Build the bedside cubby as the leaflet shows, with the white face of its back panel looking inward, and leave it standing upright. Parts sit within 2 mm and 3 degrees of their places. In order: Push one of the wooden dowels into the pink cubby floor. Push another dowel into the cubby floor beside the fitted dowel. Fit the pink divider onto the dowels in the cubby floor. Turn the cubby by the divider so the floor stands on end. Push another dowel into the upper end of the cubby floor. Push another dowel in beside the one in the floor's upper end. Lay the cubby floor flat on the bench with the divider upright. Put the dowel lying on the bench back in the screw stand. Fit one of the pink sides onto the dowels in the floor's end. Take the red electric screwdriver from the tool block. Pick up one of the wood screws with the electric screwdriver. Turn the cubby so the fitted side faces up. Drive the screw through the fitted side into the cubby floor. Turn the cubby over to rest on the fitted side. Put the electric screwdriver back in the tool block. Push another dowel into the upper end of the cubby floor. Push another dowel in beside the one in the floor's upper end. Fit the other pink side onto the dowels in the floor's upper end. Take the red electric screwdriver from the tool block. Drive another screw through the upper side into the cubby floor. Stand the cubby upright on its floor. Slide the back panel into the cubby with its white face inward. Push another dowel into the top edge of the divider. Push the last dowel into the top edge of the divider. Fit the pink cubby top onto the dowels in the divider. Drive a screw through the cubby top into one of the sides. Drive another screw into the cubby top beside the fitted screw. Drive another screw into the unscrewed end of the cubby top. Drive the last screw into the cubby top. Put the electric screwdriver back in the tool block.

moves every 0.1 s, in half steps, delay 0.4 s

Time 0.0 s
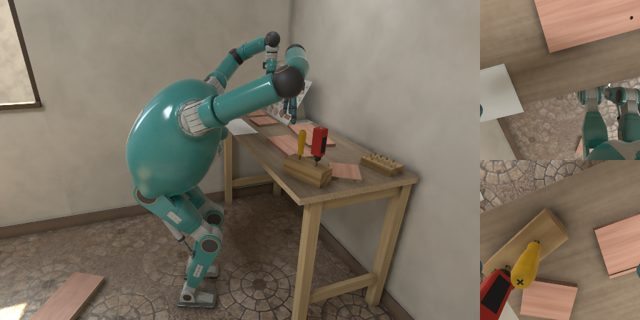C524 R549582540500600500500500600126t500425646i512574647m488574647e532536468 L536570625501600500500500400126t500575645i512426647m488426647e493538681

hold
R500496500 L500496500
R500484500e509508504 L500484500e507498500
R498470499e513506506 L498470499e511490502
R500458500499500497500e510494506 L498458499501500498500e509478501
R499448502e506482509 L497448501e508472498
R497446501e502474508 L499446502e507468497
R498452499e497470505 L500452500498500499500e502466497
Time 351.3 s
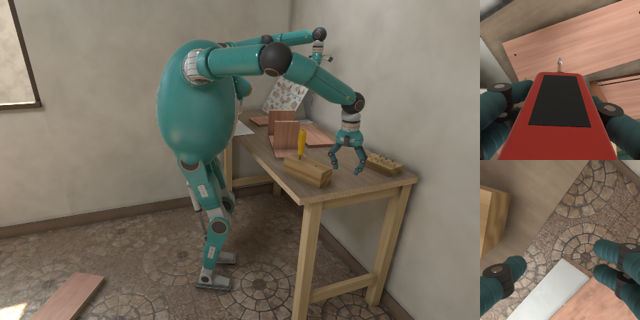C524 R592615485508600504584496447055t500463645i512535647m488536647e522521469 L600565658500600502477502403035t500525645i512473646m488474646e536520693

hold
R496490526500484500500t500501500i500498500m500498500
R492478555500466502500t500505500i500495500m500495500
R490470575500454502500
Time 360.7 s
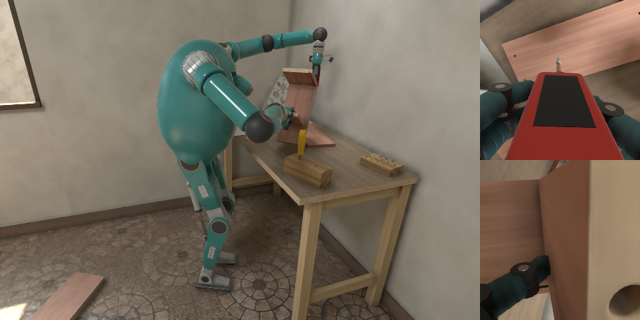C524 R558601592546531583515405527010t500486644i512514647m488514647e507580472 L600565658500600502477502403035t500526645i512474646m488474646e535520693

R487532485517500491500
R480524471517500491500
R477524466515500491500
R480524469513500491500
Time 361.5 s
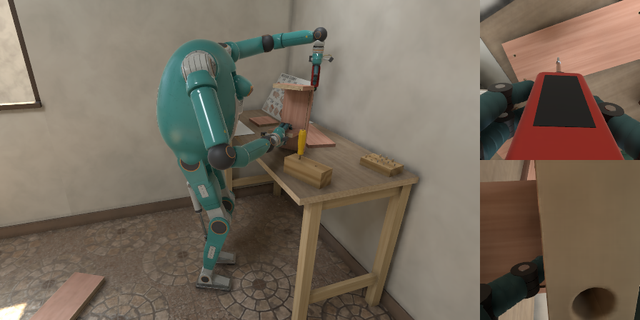C524 R554615585552501585500400501011t500486644i512514647m488514646e479600477 L600565658500600502477502403035t500526645i512474646m488474646e536520692

R500502502
hold
hold
L486470479500494500500
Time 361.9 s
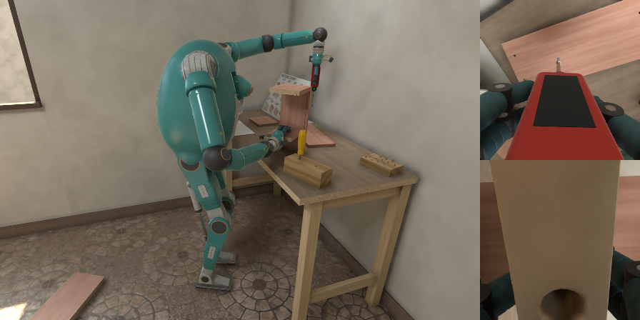C524 R553616584552499585499400499011t500486644i512514646m488514646e477600477 L600566658500600502477502403035t500526645i512474646m488474646e536520692

L470444454500486500500
L459426437502482498500
L455420431502480498500e501450482
L454416429500480500500e496430476
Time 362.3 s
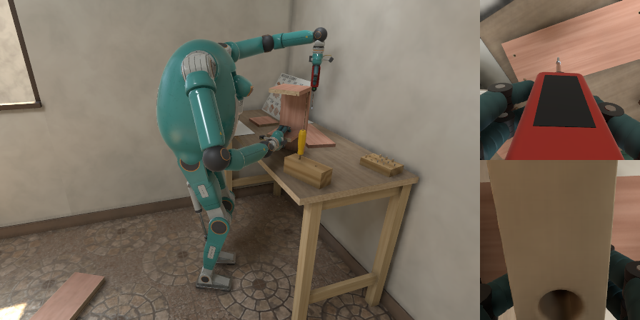C524 R553616584552499585499400499011t500486644i512514646m488514646e477601477 L599564656500600502479502402035t500526645i512474646m488474646e536519692

L454416429500480500500e494422470
L452418427500478498500e493428466
L450418426500478498500e489428463
L450420426500478500500e493434456
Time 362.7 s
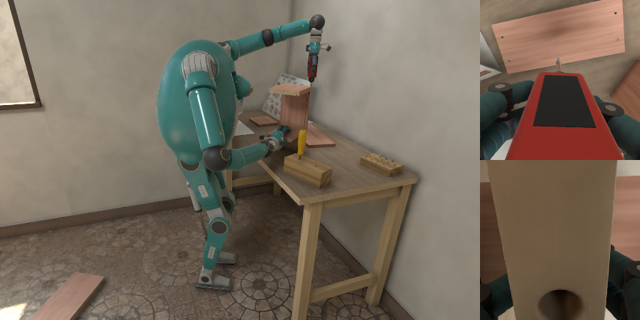C524 R553616584552499585499400499011t500486644i512514646m488514646e477601477 L590547642501600503494503400035t500526645i512474646m488474646e536508688

L450424424500478500500e490434451
L448430422498480500500e490442451
L446432424498480500500e490450451
L452450429498480502500e496464452
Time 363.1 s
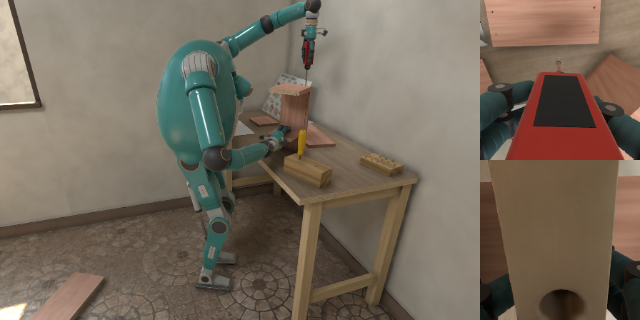C524 R553616584552499585499400499011t500486644i512514646m488514646e477601477 L579529625501600503510503401035t500526645i512474646m488474646e534493680

L459462437496484502500e497472460
L468472448496488502500
L475480464496490502500
L486486481
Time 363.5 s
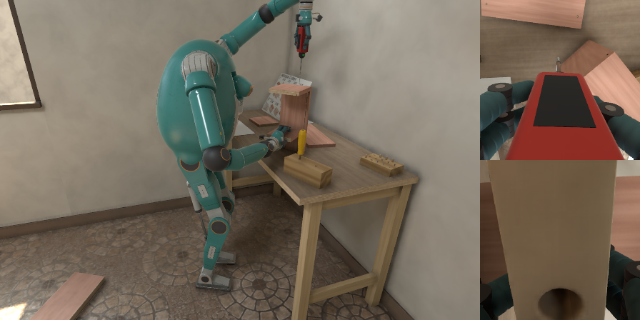C524 R553616584552499585500400499011t500486644i512514646m488514646e477601477 L567516609500600503525503403035t500526645i512474646m488474646e532482669

hold
hold
hold
hold
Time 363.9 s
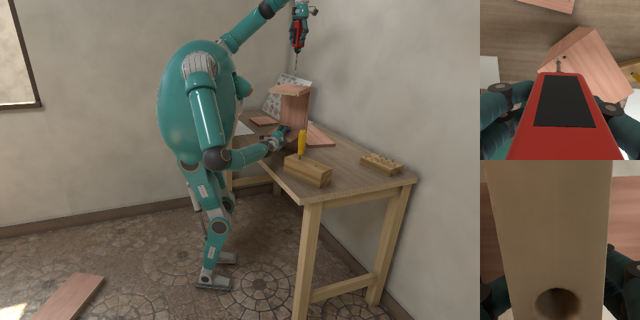C524 R553616584552499585500400499011t500486644i512514646m488514646e477601477 L562512600499600500532501405035t500526645i512474646m488474646e532479664

L502514502496500500500
L506526502492500499500
L506518504
hold
L500498500
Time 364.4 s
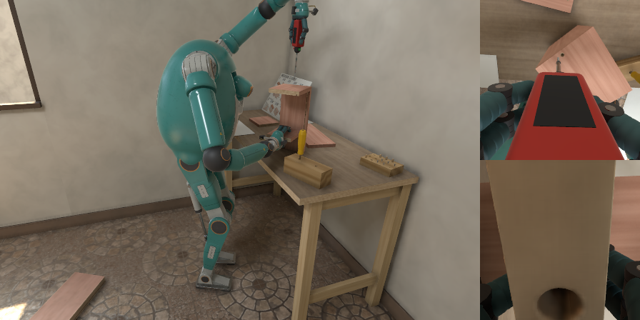C524 R553616584552499585500400499011t500486644i512514646m488513646e478601477 L562513600499600499532500405035t500526645i512474646m488474646e532479665

hold
hold
hold
hold
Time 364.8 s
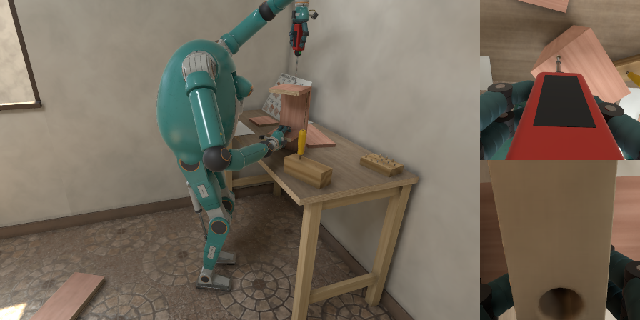C524 R553616584552499585500400499011t500486644i512514646m488513646e478601477 L563516600499600497532497405035t500526645i512474646m488474646e533481667

L500498498
L500500498
L500504500
Rt500540471i500463476m500465478 L500508502
L500510502
L500510500
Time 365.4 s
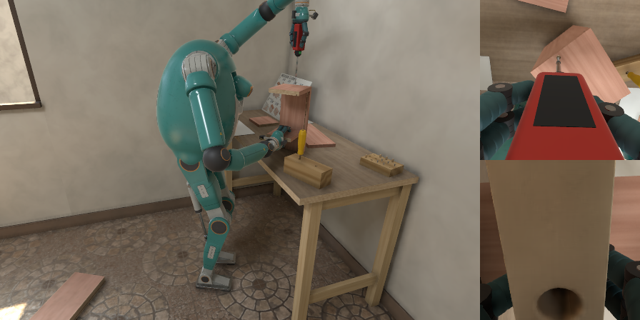C524 R553616584552499585500400499011t500486644i512514646m488514646e478601477 L563516600499600497532497405035t500526645i512474646m488474646e533481666

L500510500
L500508500
L500508500
L500510500
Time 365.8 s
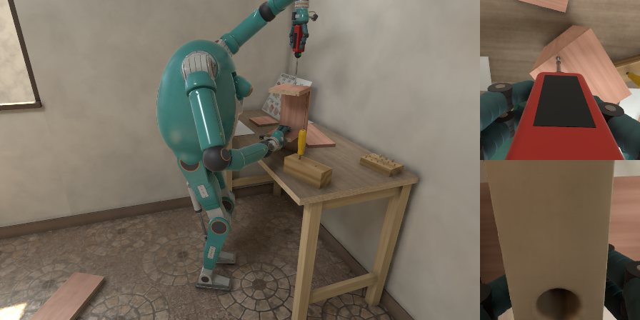C524 R553616584552499585500400499011t500486644i512514646m488513646e478601477 L563518600499600497532497405035t500526645i512474646m488474646e533482667

L500510502
L500510502
L500510500
L500508500
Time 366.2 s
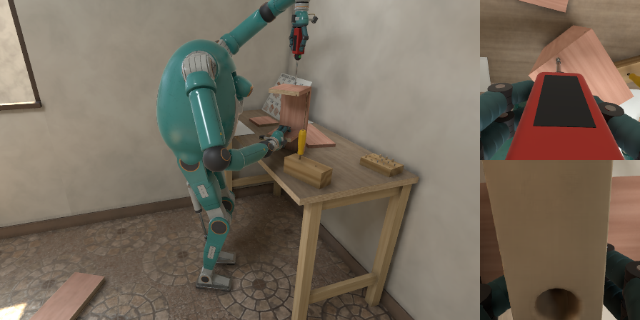C524 R553616584552499585500400499011t500486644i512514646m488513646e478601477 L563521600499600497532497405035t500526645i512474646m488474646e534483668

R500496500500500500500 L500498502
hold
L500498500
hold
